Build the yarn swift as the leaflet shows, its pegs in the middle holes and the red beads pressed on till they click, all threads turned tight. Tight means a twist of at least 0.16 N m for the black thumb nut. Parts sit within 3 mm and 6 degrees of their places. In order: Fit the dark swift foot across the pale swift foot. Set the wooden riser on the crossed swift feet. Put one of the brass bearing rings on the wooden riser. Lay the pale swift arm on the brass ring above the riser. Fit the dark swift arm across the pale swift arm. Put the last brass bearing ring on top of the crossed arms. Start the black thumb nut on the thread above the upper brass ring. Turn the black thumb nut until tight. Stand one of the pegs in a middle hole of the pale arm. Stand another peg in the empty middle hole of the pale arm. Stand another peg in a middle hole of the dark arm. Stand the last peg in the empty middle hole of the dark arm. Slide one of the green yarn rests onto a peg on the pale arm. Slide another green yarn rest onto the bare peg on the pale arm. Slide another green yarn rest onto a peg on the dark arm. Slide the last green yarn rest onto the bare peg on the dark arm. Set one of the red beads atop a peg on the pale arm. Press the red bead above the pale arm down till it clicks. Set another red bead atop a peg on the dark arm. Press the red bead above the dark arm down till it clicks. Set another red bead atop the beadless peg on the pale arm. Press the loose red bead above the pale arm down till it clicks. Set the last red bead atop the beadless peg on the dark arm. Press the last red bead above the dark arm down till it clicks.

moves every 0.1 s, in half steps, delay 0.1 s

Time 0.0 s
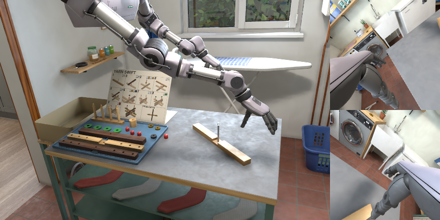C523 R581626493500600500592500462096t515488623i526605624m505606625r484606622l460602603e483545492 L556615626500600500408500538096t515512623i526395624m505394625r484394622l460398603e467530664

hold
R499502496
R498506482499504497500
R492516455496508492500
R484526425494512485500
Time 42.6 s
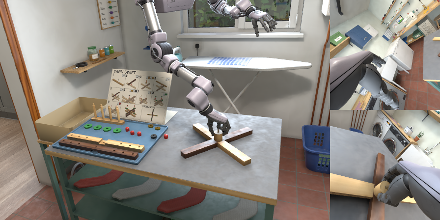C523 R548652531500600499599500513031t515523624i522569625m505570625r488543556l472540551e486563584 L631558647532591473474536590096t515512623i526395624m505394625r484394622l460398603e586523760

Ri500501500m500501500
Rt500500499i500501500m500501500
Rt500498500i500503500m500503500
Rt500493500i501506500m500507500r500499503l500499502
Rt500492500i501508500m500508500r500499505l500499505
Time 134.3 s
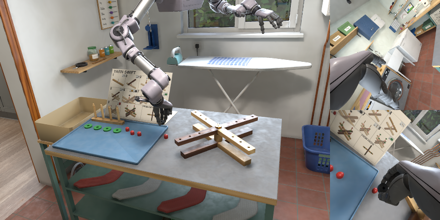C523 R483638547500600499538501592022t514527624i522565625m505563625r488542556l473539552e441539574 L649558671536591477462536585096t515512623i526395624m505394625r484394622l460398603e588523776

R593452475500488500500
R602468474500482500500
R604484475500478500500
R607494473501474498500
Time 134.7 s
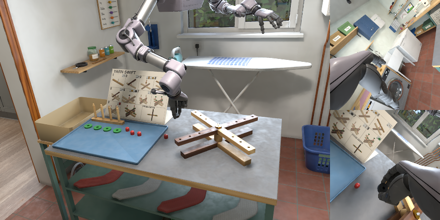C523 R500629542500600500531500595022t515527624i522565625m505563626r488543556l472540551e449543571 L649558671536591478462536585096t515512623i526395624m505394625r484394622l460398603e588523776

R605498473500472500500
R605500473500472500500
R607500473498472499500
R605500473498472499500
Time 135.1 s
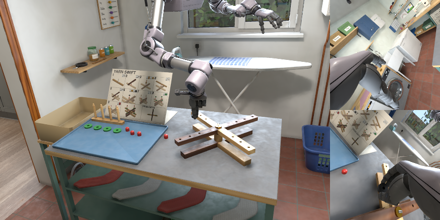C523 R524628536501600500510499600022t515527624i522565625m505563626r488543556l472540551e476556572 L649558671536591478462536585096t515512623i526395624m505394625r484394622l460398603e588523776

R602500474499472502500
R588500478499476502500
R569500484498480499500
R542502489498488499500
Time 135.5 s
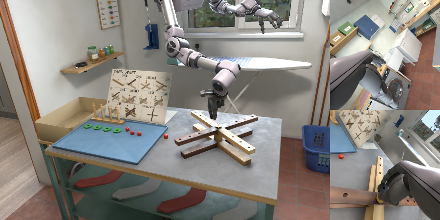C523 R544628531501600501491500600022t515527624i522565625m505563626r488543556l472540551e506557570 L649558671536591478462536585096t515512623i526395624m505394625r484394622l460398603e588523776

R518502496
R504502499499498502500
hold
hold
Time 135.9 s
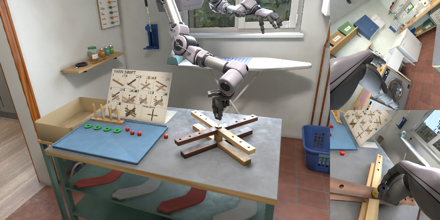C523 R548628530501600500487500599022t515527624i522565625m505563626r488543556l472540551e515554569 L649558671536591477462536585096t515512623i526395624m505394625r484394622l460398603e588523776

hold
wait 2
R501512498503500499500
R503524497504500499500
R504526499
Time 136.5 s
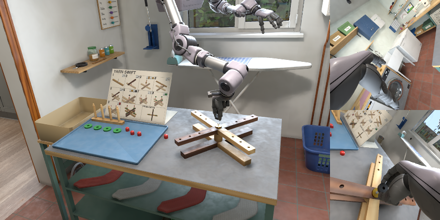C523 R548629530501600501487499599022t515527624i522565625m505563626r488543556l472540551e516553568 L649558671536591477462536585096t515512623i526395624m505394625r484394622l460398603e588523776

R502522501502500501500
R500520500
R500518500
hold
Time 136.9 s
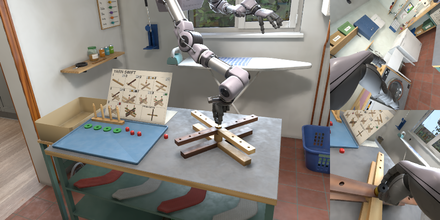C523 R548634530500600503487497599022t515527624i522565625m505563626r488543556l472540551e522549566 L649558671536591478462536585096t515512623i526395624m505394625r484394622l460398603e588523776

R500504500
hold
hold
R500500500500522500500
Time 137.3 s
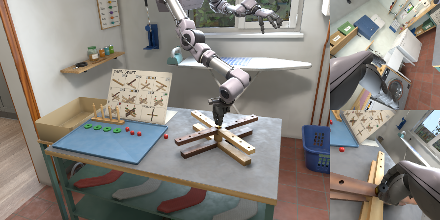C523 R549636530500600503487497599022t514527624i522565625m505564626r488543556l472540551e524548565 L649558671536591477462536585096t515512623i526395624m505394625r484394622l460398603e588523776

R500500500500548500500
R498502499500574500500
R499502497501590498500
R499500497501602498500
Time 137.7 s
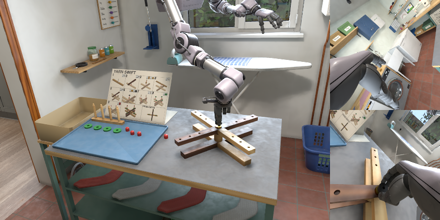C523 R549636530501600502517498599022t514527624i522565625m505564626r488543556l472540551e514552566 L649558671536591477462536585096t515512623i526395624m505394625r484394622l460398603e588523776

R500500500501608498500
R500500500499608497500t504527491i499485495l500501499
R501500498499608497500
R501502498501606498500
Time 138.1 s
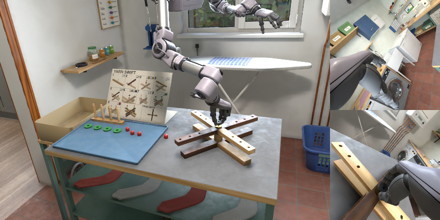C523 R548636530502600501579498561022t514527624i522565625m505564626r488543556l472540551e487559573 L649558671536591477462536585096t515512623i526395624m505394625r484394622l460398603e589523776

R501502498501606498500
R501502498499608497500
R500502500497606497500
R501500498496606499500
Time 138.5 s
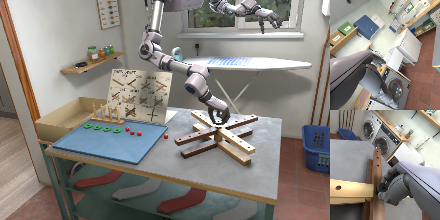C523 R548636530502600500600498490022t515527624i522565625m505563625r488543556l472540550e472562586 L649558671536591477462536585096t515512623i526395624m505394625r484394622l460398603e588523776

R501500498498604499500
R501500498498600499500
R501502498498602499500
R501502498497604501500
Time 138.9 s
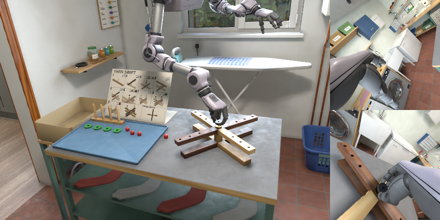C523 R548636530502600499567498426022t515527624i522565625m505563625r488543556l472540550e476567604 L649558671536591478462536585096t515512623i526395624m505394625r484394622l460398603e588523776

R501500498497606501500
R501500498497606501500
R501502498499608502500
R501502498499606502500
